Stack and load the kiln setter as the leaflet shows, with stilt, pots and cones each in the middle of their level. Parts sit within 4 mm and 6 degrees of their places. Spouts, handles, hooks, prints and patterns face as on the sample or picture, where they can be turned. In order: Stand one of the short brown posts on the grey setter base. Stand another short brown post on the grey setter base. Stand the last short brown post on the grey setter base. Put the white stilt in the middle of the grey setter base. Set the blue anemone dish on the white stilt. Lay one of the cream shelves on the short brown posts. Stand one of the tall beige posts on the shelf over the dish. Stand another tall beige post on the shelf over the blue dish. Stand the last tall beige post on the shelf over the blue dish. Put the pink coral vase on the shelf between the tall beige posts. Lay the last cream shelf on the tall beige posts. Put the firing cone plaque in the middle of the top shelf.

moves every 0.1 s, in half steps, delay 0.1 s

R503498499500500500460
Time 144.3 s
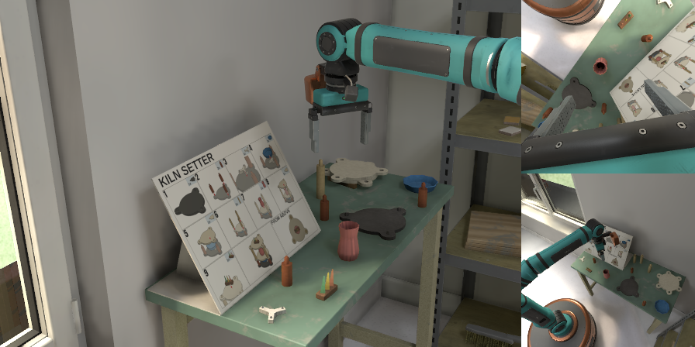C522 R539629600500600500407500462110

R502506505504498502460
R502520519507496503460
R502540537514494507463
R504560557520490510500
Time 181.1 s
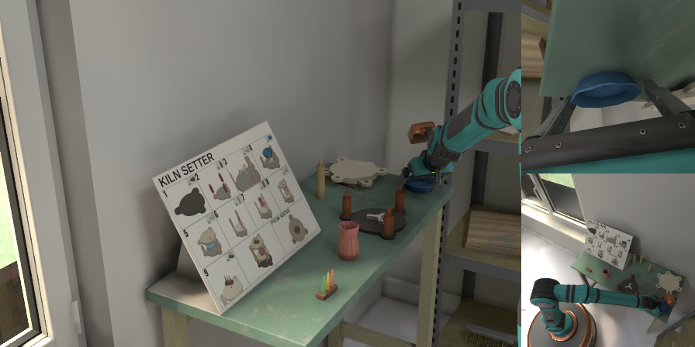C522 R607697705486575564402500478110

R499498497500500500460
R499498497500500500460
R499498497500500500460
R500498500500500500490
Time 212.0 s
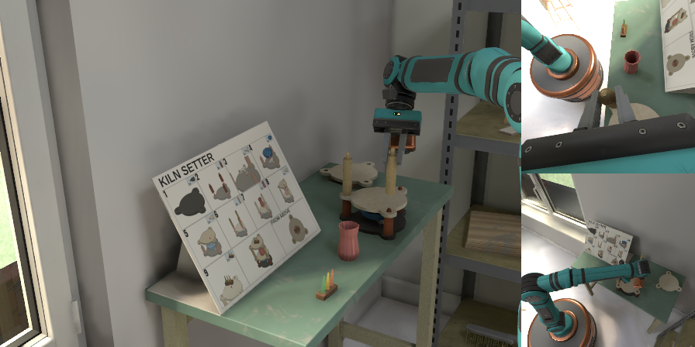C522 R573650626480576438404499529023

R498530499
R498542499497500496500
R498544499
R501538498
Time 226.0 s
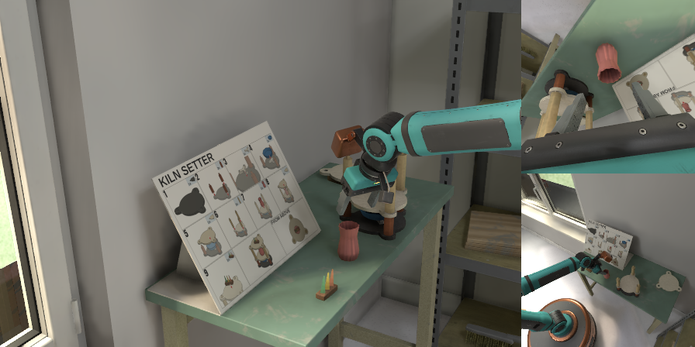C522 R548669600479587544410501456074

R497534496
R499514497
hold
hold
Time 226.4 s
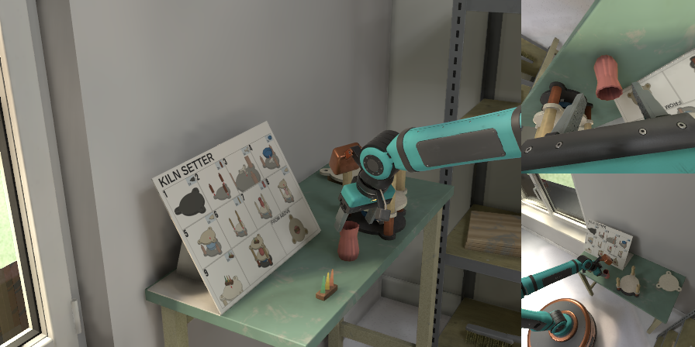C522 R548677600479588543410500456074

hold
R499510506
R496524513
R493536519498500499500
R490540520
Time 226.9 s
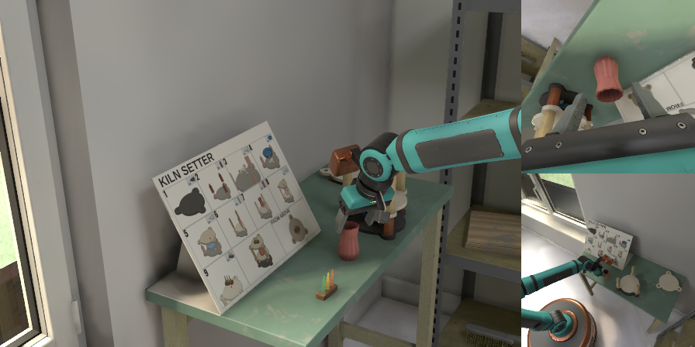C522 R547679601479588543410500456074

R491538518
R492536516
R494528513
R497520510
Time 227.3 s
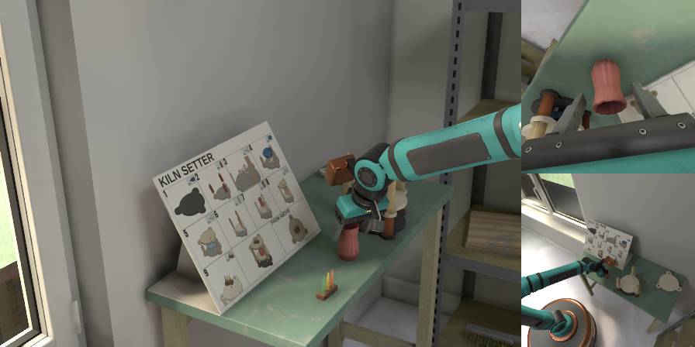C522 R545686604479588542410500456074

hold
R501502503
hold
R501498498500498500460
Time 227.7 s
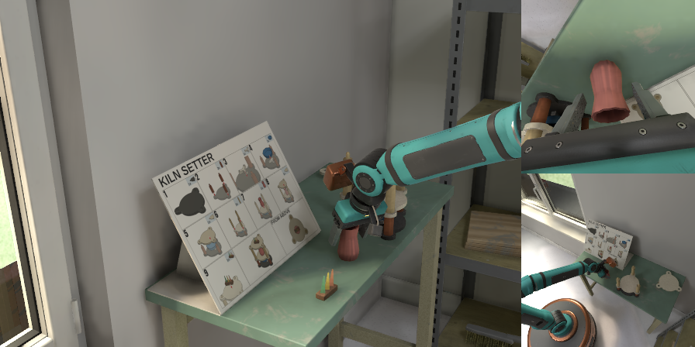C522 R545689606479588542410500456074

R501498498500498500460
R501498498500500500460
R501498498500500500460
R501498498500500500490
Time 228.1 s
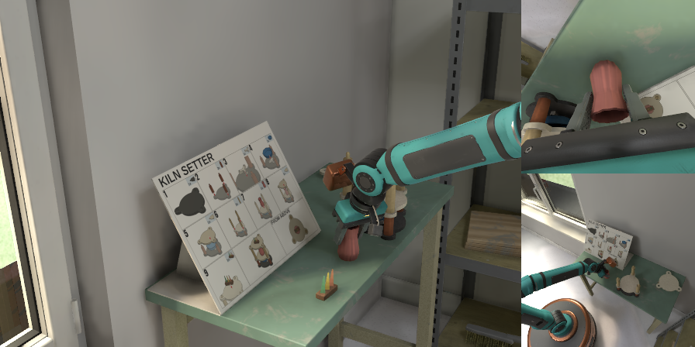C522 R545689606479588542411500455045

R501498498500500500490
R500488500500500500490
R502472501
R506452514499502502500
R516436536501506503500
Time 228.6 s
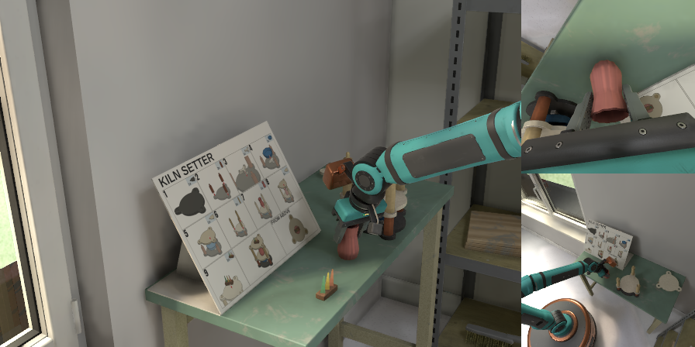C522 R545688606479588542411500455045

R523428562500510500500
R530426581500512500500
R531428588499514497500
R533430593499514497500
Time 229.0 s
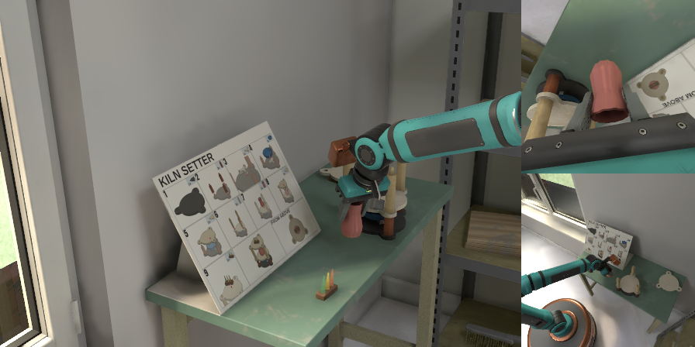C522 R549674617481589542408499460045

R534432594499514497500
R542440598500516500500
R550456595502516501500
R560476593503518499500
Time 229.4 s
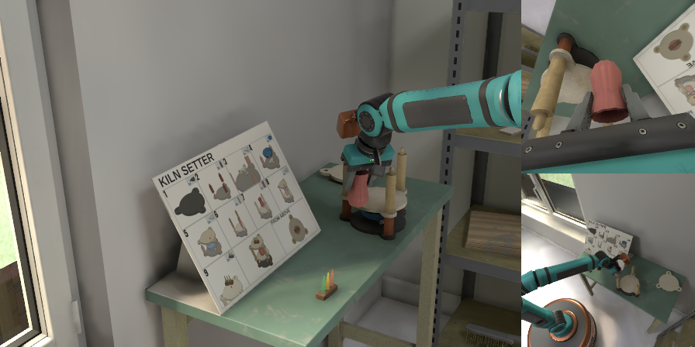C522 R554664632485589543405500468045

R563492581504518500500
R562502565504518500500
R553508543504514500500
R535514524503510499500
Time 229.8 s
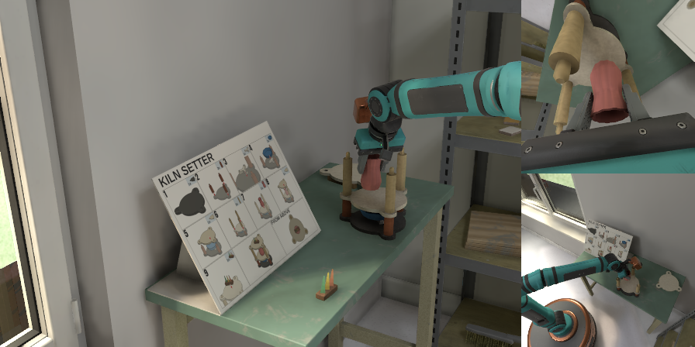C522 R565662648490589545402500478045

R520514510
R508510502
hold
hold
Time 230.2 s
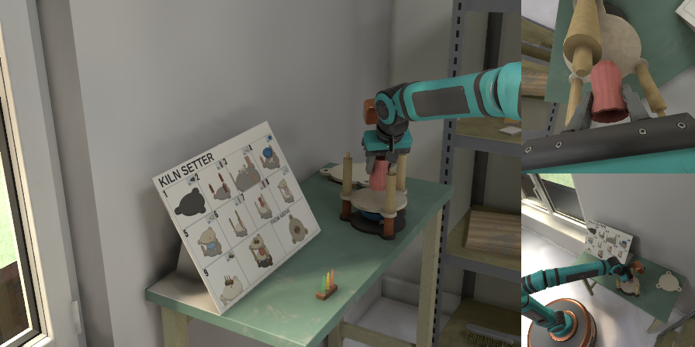C522 R570665651492588546402500483045

hold
R501508498
R501520498
R501528498
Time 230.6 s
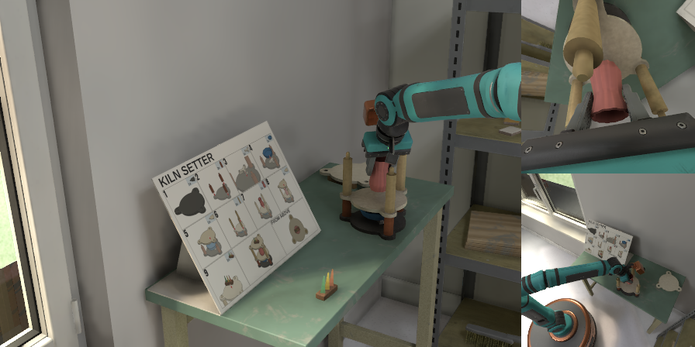C522 R570666651492588546402500483045

R501524498
R501518498
R501514498
hold
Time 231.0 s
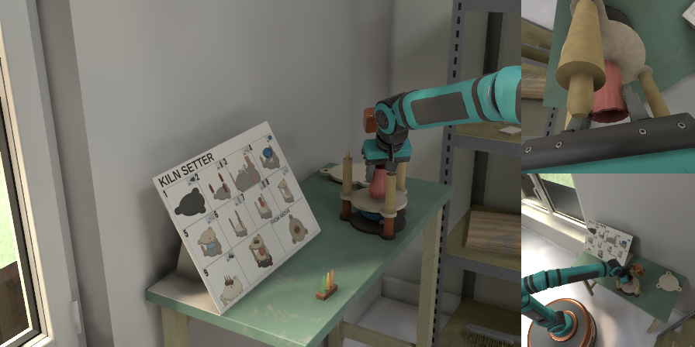C522 R570670651492588546402500483045

R501502498502502501523
hold
hold
hold
